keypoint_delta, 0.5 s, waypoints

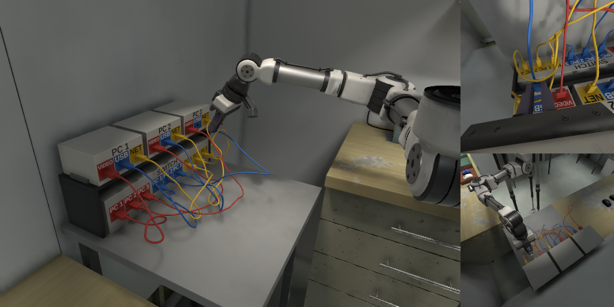R -42 331 897, -44 87 24, -47 1 -88, 15. Base. Camera 502, 1 43 90, 100 -3 0

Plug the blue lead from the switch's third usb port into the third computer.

R490496508493500484506499510
